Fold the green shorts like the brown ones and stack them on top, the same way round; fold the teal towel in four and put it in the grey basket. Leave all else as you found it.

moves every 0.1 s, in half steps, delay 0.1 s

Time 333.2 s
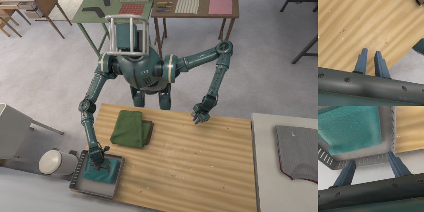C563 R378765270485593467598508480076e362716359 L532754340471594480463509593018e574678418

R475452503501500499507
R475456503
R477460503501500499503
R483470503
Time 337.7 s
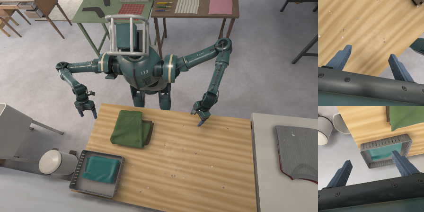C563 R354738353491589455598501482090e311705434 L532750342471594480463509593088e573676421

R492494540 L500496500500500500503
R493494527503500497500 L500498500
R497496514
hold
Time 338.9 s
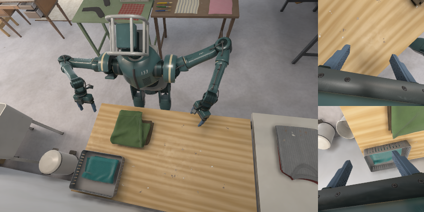C563 R352736363493590458598500483090e312703445 L532749343471594480463509593091e573676422

done
